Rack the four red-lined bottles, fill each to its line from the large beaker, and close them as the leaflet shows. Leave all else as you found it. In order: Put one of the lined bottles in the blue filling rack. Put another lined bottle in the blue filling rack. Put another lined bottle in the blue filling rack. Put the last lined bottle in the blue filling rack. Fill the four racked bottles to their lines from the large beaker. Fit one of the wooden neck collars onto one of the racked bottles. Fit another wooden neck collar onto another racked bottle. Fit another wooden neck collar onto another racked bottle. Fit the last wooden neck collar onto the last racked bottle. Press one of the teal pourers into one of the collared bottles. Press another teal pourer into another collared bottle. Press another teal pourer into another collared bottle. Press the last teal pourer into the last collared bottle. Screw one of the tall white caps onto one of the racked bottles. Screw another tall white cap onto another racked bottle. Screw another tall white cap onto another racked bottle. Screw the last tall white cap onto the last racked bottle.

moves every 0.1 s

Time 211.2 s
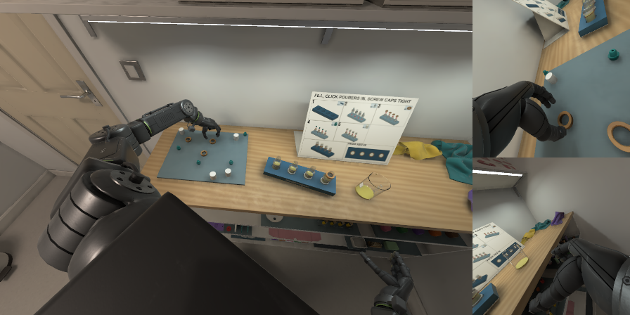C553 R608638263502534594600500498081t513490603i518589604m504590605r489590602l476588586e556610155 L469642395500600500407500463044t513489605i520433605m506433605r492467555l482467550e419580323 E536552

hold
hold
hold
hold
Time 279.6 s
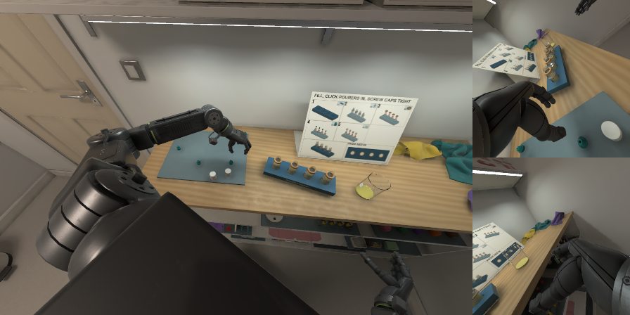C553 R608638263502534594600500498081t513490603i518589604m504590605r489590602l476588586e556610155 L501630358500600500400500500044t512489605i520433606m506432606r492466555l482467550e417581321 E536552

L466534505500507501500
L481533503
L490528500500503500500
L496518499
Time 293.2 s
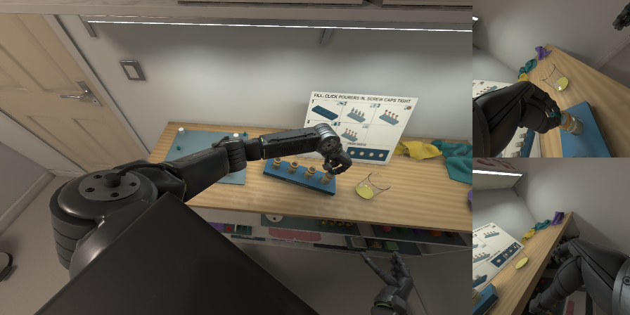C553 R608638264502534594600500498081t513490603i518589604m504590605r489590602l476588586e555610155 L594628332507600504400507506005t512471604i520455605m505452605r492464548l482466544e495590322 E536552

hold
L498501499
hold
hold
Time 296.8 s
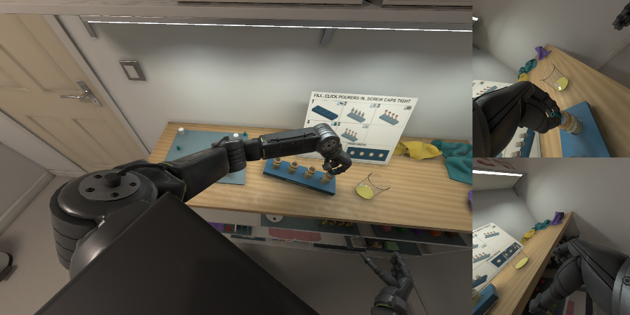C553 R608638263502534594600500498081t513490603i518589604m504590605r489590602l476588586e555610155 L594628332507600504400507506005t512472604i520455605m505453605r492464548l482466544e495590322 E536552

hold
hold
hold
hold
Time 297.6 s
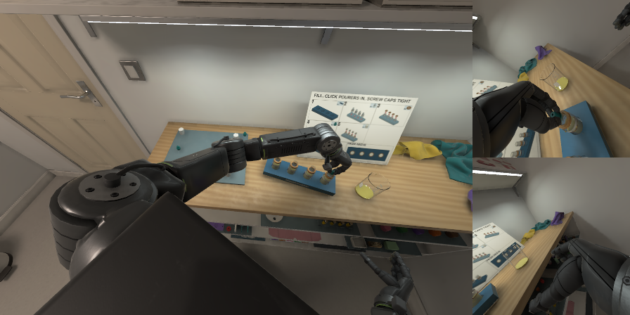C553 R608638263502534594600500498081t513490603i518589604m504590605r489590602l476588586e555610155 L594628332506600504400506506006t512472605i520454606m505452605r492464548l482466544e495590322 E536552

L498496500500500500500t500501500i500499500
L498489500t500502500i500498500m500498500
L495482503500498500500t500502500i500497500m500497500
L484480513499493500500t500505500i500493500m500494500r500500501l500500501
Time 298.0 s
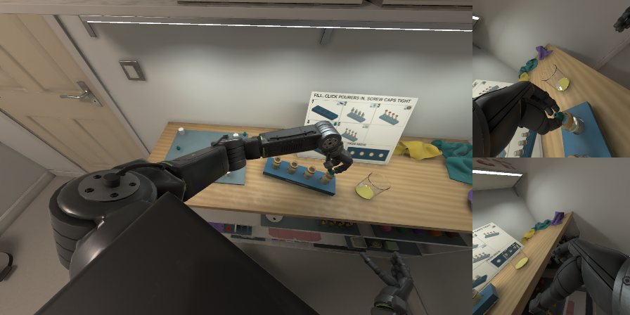C553 R607638263502534594600500498081t513490603i518589604m504590605r489590602l476588586e555610155 L593625332506600504400506505012t512475605i520452606m505449605r492464548l482466544e494589322 E536552

L471483525499487500500t500508500i500489500m500491500r500500503l501501502
L457491538499481500500t500505500l501502503
L448498546499477501500r500501504l500501504
L443505550499475501500r500502503l500500503
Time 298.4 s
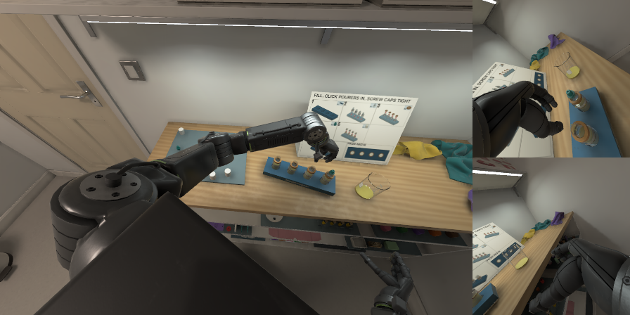C553 R608638263502534594600500498081t513490603i518589604m504590605r489590602l476588586e555610155 L581622343505600504401506485026t512480605i520442606m505441605r492465553l482467548e485590327 E536552

L442508551498475501500r500502503l500500502
L442510550498475501500r500500502l500500501
L442510551499475501500r500500502l500500501
L442511550499474501500e459500505
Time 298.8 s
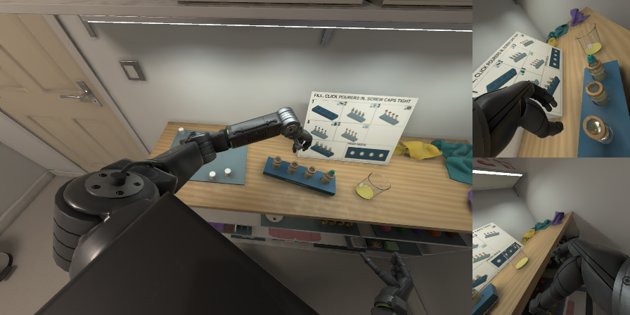C553 R608638263502534594600500498081t513490603i518589604m504590605r489590602l476588586e555610155 L564625359504600503409505460027t512480605i520441606m505441605r492466555l482467549e471592329 E536552

L442511551499474501500
L442510551499474501500
L442510551499475501500
L442511551499475501500
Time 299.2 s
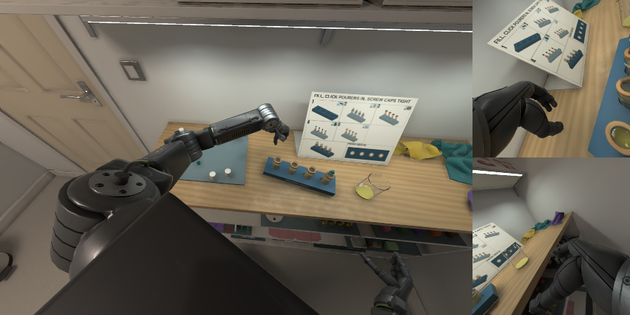C553 R608638263502534594600500498081t513490603i518589604m504590605r489590602l476588586e555610155 L549629373502600502421503439027t512480605i520441606m505441605r492466556l482467550e459592330 E536552

L442510551499475501500
L442511551499474502500
L443511551499474502500
L443513550499474501500
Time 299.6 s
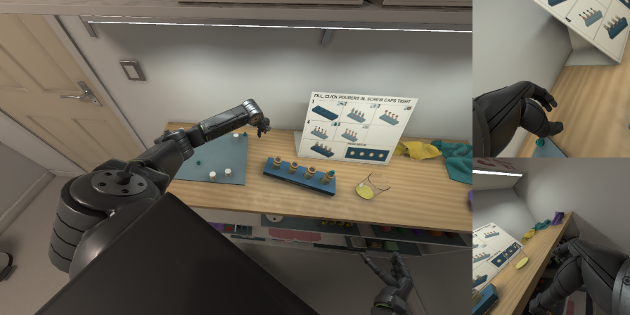C553 R608638263502534594600500498081t513490603i518589604m504590605r489590602l476588586e555610155 L531632389501600501440501420027t512480605i520441606m505441605r492466556l482467550e453591330 E536552

L445514548499475501500
L451516542499478501500
L459517535500481501500
L471518525500486501500
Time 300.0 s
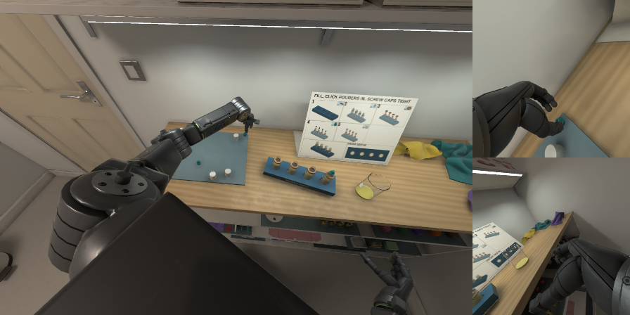C553 R608638263502534594600500498081t513490603i518589604m504590605r489590602l476588586e555610155 L515638404500600499463499407027t512480605i520441606m505441605r492466556l482467550e451590330 E536552

L483518515500491501500
L491514506500495501500
L497508502
hold
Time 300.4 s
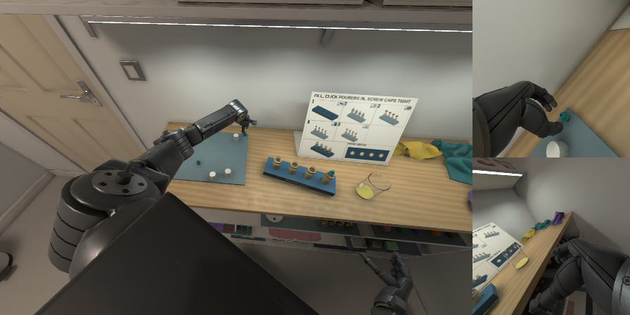C553 R608638263502534594600500498081t513490603i518589604m504590605r489590602l476588586e555610155 L511642407499600499469499405027t512480605i520441606m505441605r492466556l482467550e452591330 E536552

hold
L500499499501500500500
hold
hold
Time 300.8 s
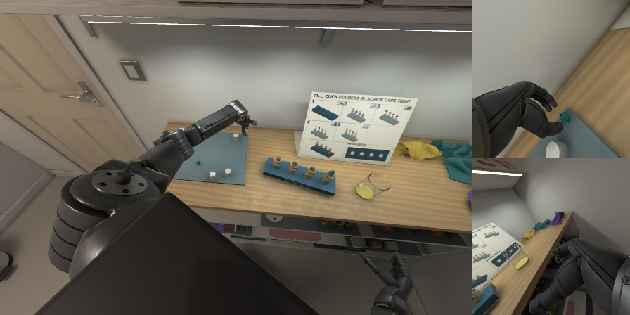C553 R608638263502534594600500498081t513490603i518589604m504590605r489590602l476588586e555610155 L512642407499600500469499405027t512480605i520441606m505441605r492466556l482467550e453591330 E536552

hold
hold
hold
hold
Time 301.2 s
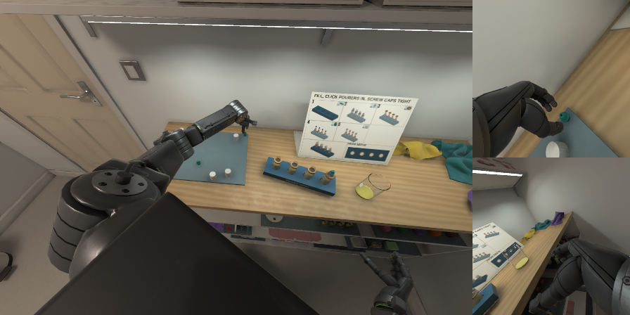C553 R608638263502534594600500498081t513490603i518589604m504590605r489590602l476588586e555610155 L512642407499600500469500405027t512480605i520441606m505441605r492466556l482467550e452591330 E536552

hold
hold
hold
hold
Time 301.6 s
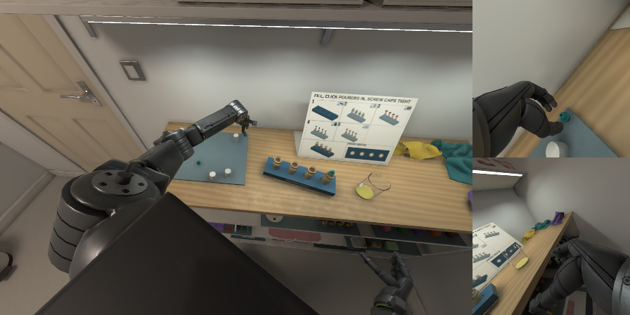C553 R608638263502534594600500498081t513490603i518589604m504590605r489590602l476588586e555610155 L512642407499600500469500405027t512480605i520441606m505441605r492466556l482467550e452591330 E536552

hold
hold
hold
hold
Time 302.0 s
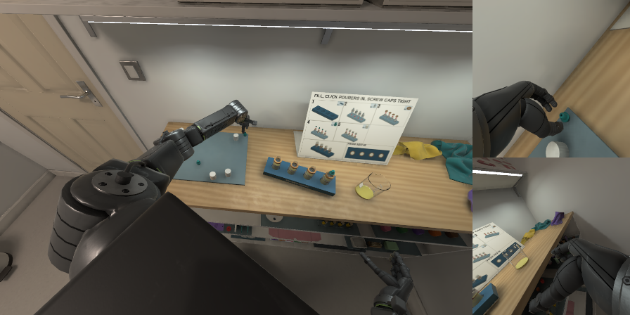C553 R608638263502534594600500498081t513490603i518589604m504590605r489590602l476588586e555610155 L512642407499600500469500405027t512480605i520441606m505441605r492466556l482467550e452591330 E536552

hold
hold
hold
hold
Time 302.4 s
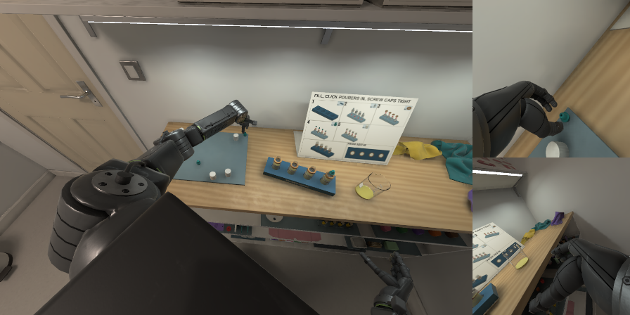C553 R608638263502534594600500498081t513490603i518589604m504590605r489590602l476588586e555610155 L512642407499600500469500405027t512480605i520441606m505441605r492466556l482467550e452591330 E536552

L500500499
L501504500
L503509500
L503514501
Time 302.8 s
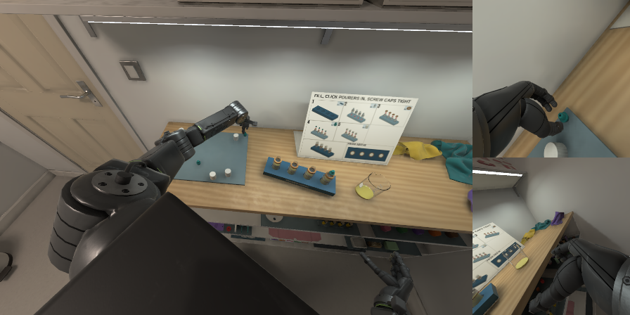C553 R608638263502534594600500498081t513490603i518589604m504590605r489590602l476588586e555610155 L512644407499600500469500405027t512480605i520441606m505441605r492466556l482467550e453592330 E536552

L503516500
L502514500501500499500e505502500
L500510499
hold
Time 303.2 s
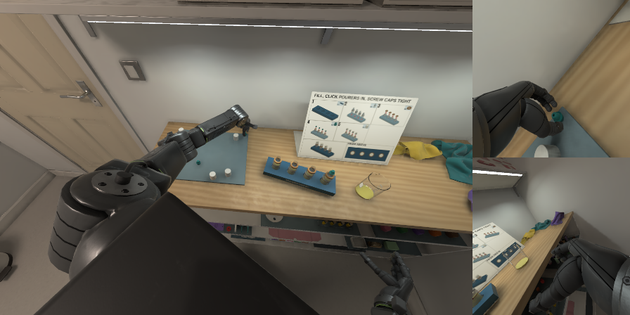C553 R608638263502534594600500498081t513490603i518589604m504590605r489590602l476588586e555610155 L513648407500600500469500405027t512480605i520441606m505441605r492466556l482467550e455592330 E536552

L499502499
hold
hold
hold
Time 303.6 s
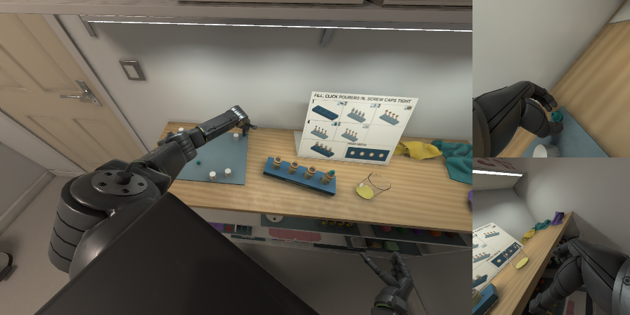C553 R608638263502534594600500498081t513490603i518589604m504590605r489590602l476588586e555610155 L513648407500600501469501405027t512480605i520441606m505441605r492466556l482467550e455592330 E536552

hold
hold
L500499498
hold
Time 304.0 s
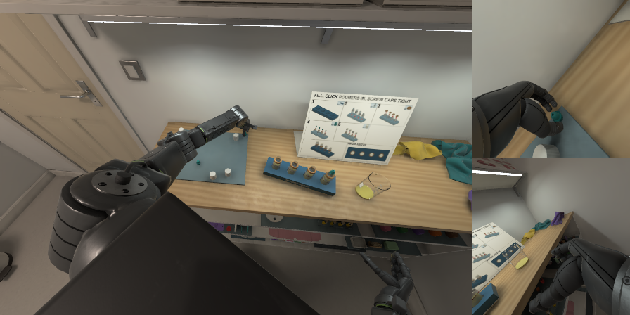C553 R608638263502534594600500498081t513490603i518589604m504590605r489590602l476588586e555610155 L513648407500600501469501405027t512480605i520441606m505441605r492466556l482467550e455592330 E536552

hold
hold
L500499499
hold
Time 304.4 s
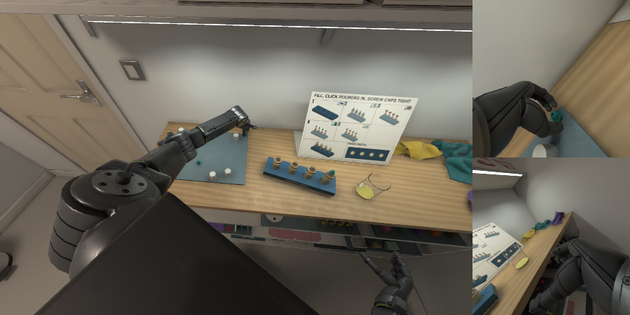C553 R608638263502534594600500498081t513490603i518589604m504590605r489590602l476588586e555610155 L513648407500600501469501405027t512480605i520441606m505441605r492466556l482467550e455592330 E536552

hold
hold
hold
hold
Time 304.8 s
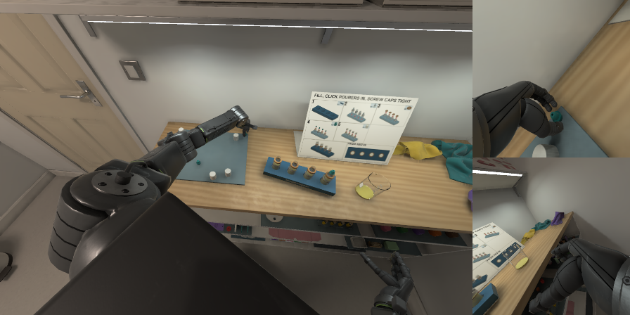C553 R608638263502534594600500498081t513490603i518589604m504590605r489590602l476588586e555610155 L513648407500600501469501405027t512480605i520441606m505441605r492466556l482467550e455592330 E536552

hold
hold
hold
Lt501497500i500503500m500502500
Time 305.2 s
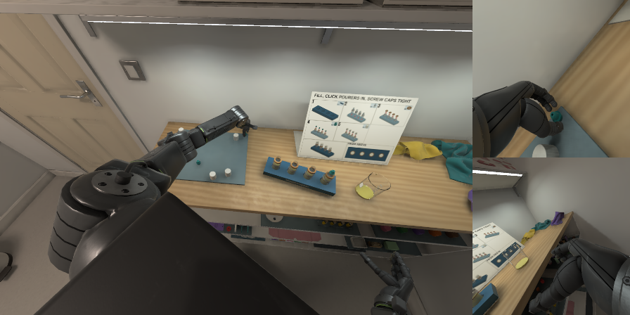C553 R608638263502534594600500498081t513490603i518589604m504590605r489590602l476588586e555610155 L513648407500600501469501405026t512480605i520441606m505441605r492466556l482467550e455592330 E536552

Lt501494500i500506500m500505500
Li500506500m500505500
Lt500495500i500506500m500505500
Lt500495500i500506500m500505500
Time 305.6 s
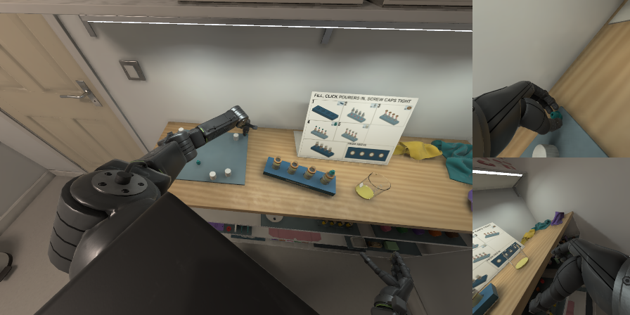C553 R608638263502534594600500498081t513490603i518589604m504590605r489590602l476588586e555610155 L513648407500600501469501405013t513474605i520449606m505447605r492466556l482467550e455592330 E536552

Lt500495500i500506500m500505500
Lt500495500i500507500m500505500
Lt500498500i500507500m500501500
Lt500495498i499503498m500503498r500500499
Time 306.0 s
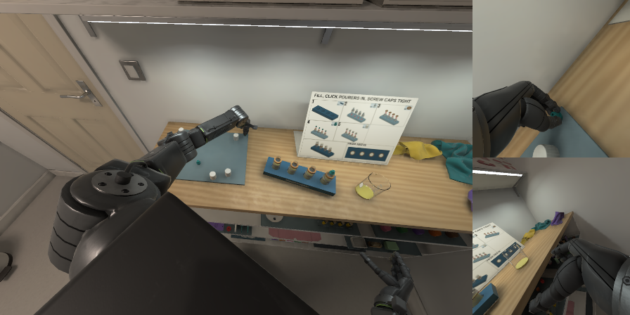C553 R608638263502534594600500498081t513490603i518589604m504590605r489590602l476588586e555610155 L513648407500600501469501405007t513472605i521455606m505449606r492466556l482467550e455592330 E536552

Lt500491497i498503498m500505497r500500498l500500498
L500499499t500493497i499500498m500504498r500500497l501500498
L500491498500502500500t501493498i500502499m500505498
L501481497500504500500r500500498l501499498
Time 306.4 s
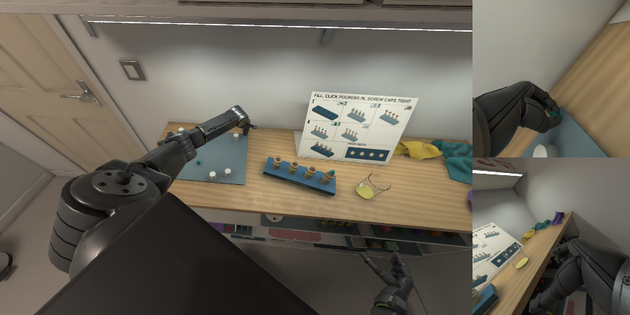C553 R608638263502534594600500498081t513490603i518589604m504590605r489590602l476588586e555610155 L513647407500600500468500405007t512471604i520454605m506449606r492466553l483467548e455592330 E536552

L508468491500509500500i499503499r500500498
L516460482500515500500
L527459470499520500500
L537463459499523500500t501492498i499504499r499499499l500500499
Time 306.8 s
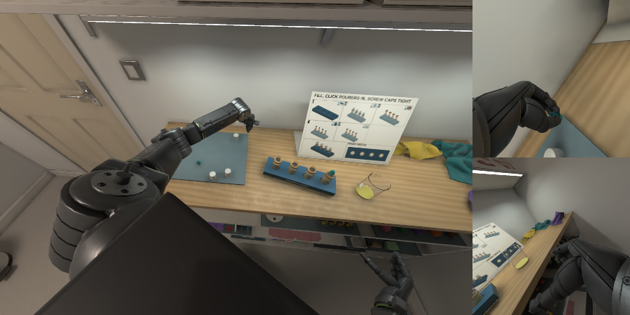C553 R608638263502534594600500498081t513490603i518589604m504590605r489590602l476588586e555610155 L518636402500600501455500411005t513470604i520455605m506450605r492466551l483466546e451590331 E536552

L544470451499525500500
L549477446500526500500t500492498r500499498l500500499
L551481444500527500500l500499499
L552483443500527500500r500499498l500499499
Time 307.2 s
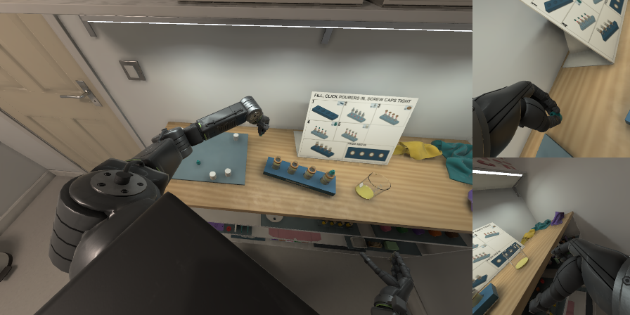C553 R608638263502534594600500498081t513490603i518589604m504590605r489590602l476588586e555610155 L531630388500600501435500424005t513470605i520455605m506450605r492465550l482466545e451590331 E536552

L552484443499527500500e519499502
L552485443499526500500
L552485443499526499500
L552486443499526499500
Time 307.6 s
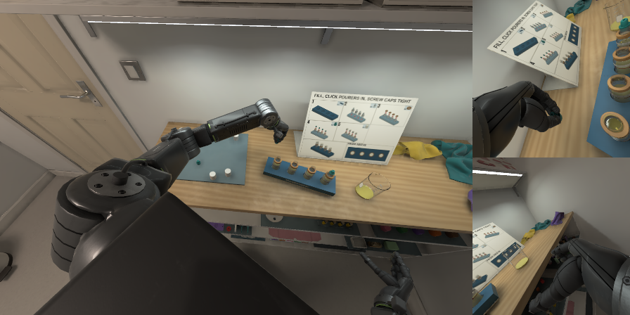C553 R608638263502534594600500498081t513490603i518589604m504590605r489590602l476588586e555610155 L548625369500600500415500447004t512470605i520456605m506450605r492465549l482465544e458590331 E536552

L552486443499527499500
L551486444499527500500
L551486444500526500500
L550488445500525500500
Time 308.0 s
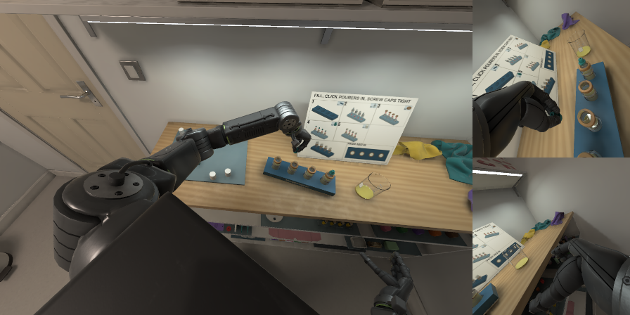C553 R608638263502534594600500498081t513490603i518589604m504590605r489590602l476588586e555610155 L564621352500600500404500473004t512470605i520456605m506450605r492465549l482465544e469590331 E536552

L546492450500523499500
L539497456500520499500t500494498i500502499m499504499
L528505468500515500500r500500501
L517511479500511500500l500501501
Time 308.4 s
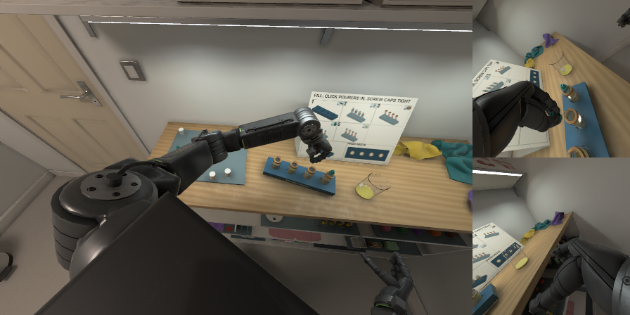C553 R607638263502534594600500498081t513490603i518589604m504590605r489590602l476588586e555610155 L576621340499600500400499493004t513469604i520456605m505450606r492465549l482465544e480590329 E536552

L508511489
hold
L500503498
hold
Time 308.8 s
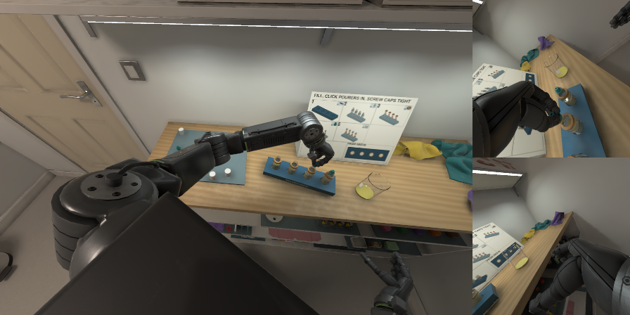C553 R608638263502534594600500498081t513490603i518589604m504590605r489590602l476588586e555610155 L578623338500600500400500497004t513469604i520456605m505450606r492465550l482466545e482590327 E536552

hold
hold
hold
Lt500494498m500505498
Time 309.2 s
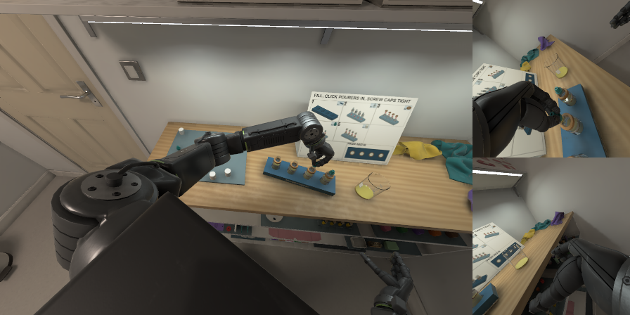C553 R608638263502534594600500498081t513490603i518589604m504590605r489590602l476588586e555610155 L578623338500600500400500497004t513469604i520456605m505450606r492465550l482466545e482591327 E536552

Ll500500499
Lt500493498r500500499
hold
Ll501499500
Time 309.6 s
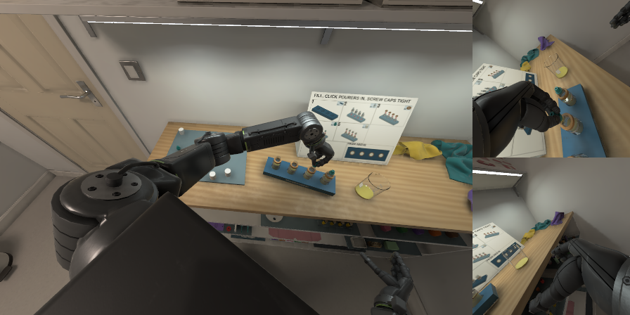C553 R608638263502534594600500498081t513490603i518589604m504590605r489590602l476588586e555610155 L578623338500600500400500497004t513469604i520456605m505450606r492465549l482466544e482591327 E536552

hold
hold
Lt499493498
hold
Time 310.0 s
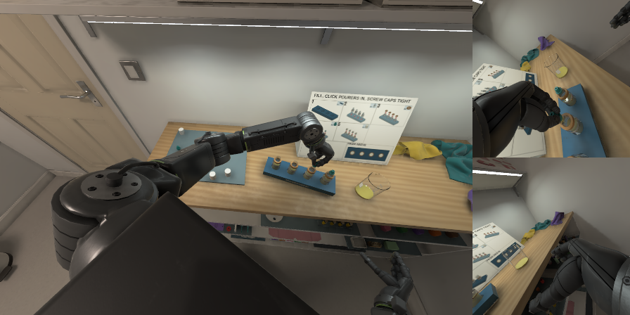C553 R608638263502534594600500498081t513490603i518589604m504590605r489590602l476588586e555610155 L578623338500600500400500497004t512469604i520456605m505449606r492465549l482465545e482591327 E536552

L499501499500500498500
L498502499500500496500
L497504499500500495500
L497505500500500494500
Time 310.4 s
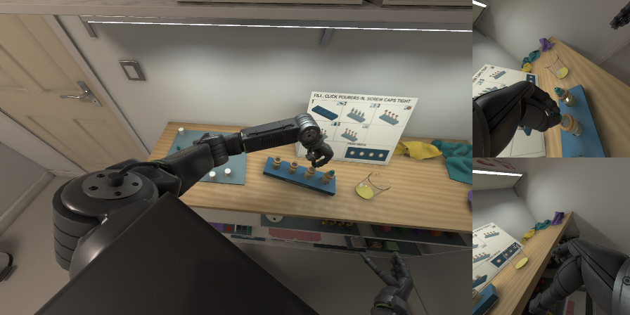C553 R608638263502534594600500498081t513490603i518589604m504590605r489590602l476588586e555610155 L578624337503600500400503497004t512469604i520456605m505449606r492465549l482465545e481592327 E536552

L497506500500500495500
L498506500499500495500
L498506499
L499505499
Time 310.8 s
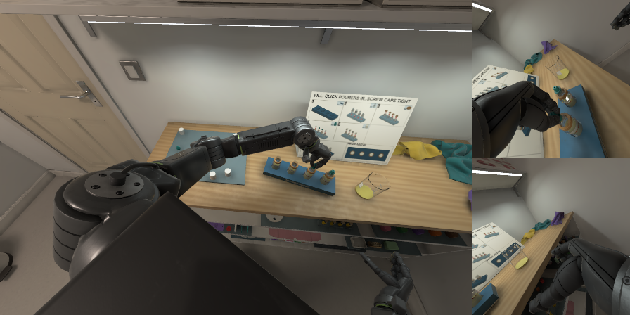C553 R608638263502534594600500498081t513490603i518589604m504590605r489590602l476588586e555610155 L577626338508600499400508497004t512469604i520456605m505449606r492465549l482465545e478594326 E536552

L499506499500500499500
L499506500
L499506500
L499505500
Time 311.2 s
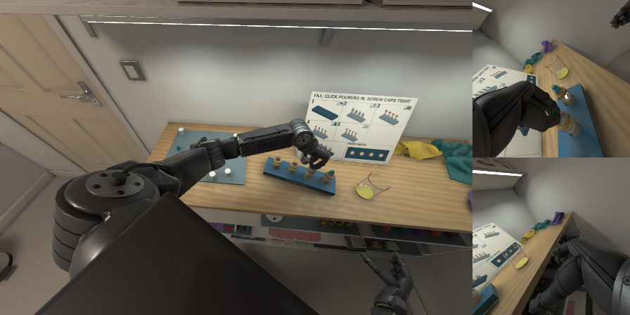C553 R608638263502534594600500498081t513490603i518589604m504590605r489590602l476588586e555610155 L578628338508600499400508497004t512469604i520456605m505450606r492465549l482465545e478595326 E536552

L499506499
L499507499
L499509500
L499510500
